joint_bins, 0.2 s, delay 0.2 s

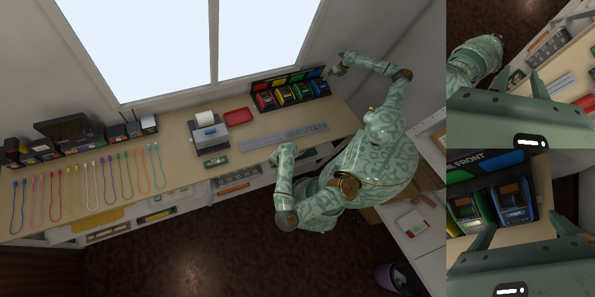R joints -12 105 18 92 122 -88 65, 481 -555 969, 19 -10 -98, -51 -86 0, 110. L joints 119 72 -93 132 -117 120 -68, 375 295 997, -1 0 -100, 100 3 -1, 43. Torso joints 250. Base. Camera 339 816 2043, 28 -36 -89, -75 -66 3

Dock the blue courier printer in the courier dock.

117 98 173 144 146 67 159 255 129 129 128 129 128 128 128 99 128 128 128 128
